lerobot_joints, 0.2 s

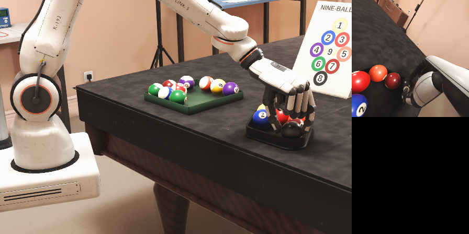R joints 2 18 110 -67 34 77, 691 -100 54, 8 -6 -99, 76 -64 10, 30, tips 23 32 176, 21 102 178, 9 64 89, -14 61 79, -31 59 72. Torso joints 405. Camera 96 -1301 534, 22 92 -32, 97 -25 -5
{"j1.pos": 1.7, "j2.pos": 17.8, "j3.pos": 109.8, "j4.pos": -67.4, "j5.pos": 34.2, "j6.pos": 76.5, "grip.pos": 22, "thumb_x.pos": 22.7, "thumb_y.pos": 32.0, "thumb_z.pos": 176.5, "index_x.pos": 21.0, "index_y.pos": 102.2, "index_z.pos": 177.7, "middle_x.pos": 9.3, "middle_y.pos": 64.3, "middle_z.pos": 88.9, "ring_x.pos": -14.3, "ring_y.pos": 61.2, "ring_z.pos": 79.3, "little_x.pos": -31.1, "little_y.pos": 59.1, "little_z.pos": 71.8, "t1.pos": 405.3}

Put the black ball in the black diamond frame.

{"j1.pos": 1.7, "j2.pos": 18.2, "j3.pos": 110.2, "j4.pos": -68.7, "j5.pos": 33.7, "j6.pos": 78.3, "grip.pos": 11, "thumb_x.pos": 23.7, "thumb_y.pos": 56.0, "thumb_z.pos": 170.5, "index_x.pos": 24.7, "index_y.pos": 78.6, "index_z.pos": 172.4, "middle_x.pos": 9.4, "middle_y.pos": 63.7, "middle_z.pos": 89.4, "ring_x.pos": -14.8, "ring_y.pos": 61.0, "ring_z.pos": 79.4, "little_x.pos": -30.5, "little_y.pos": 59.0, "little_z.pos": 71.9, "t1.pos": 405.3}
